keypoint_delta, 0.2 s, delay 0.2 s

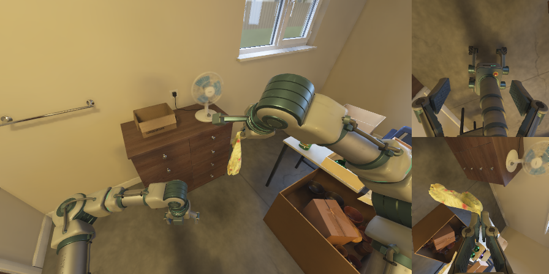R 119 276 351, 0 77 64, -1 -64 77, 2. L -96 655 240, 0 100 0, 100 0 0, 96. Base. Head 0 40. Camera 1587, 0 65 76, 100 0 0

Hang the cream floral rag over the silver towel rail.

R500500499499502497499496504 L500500500 B555609545
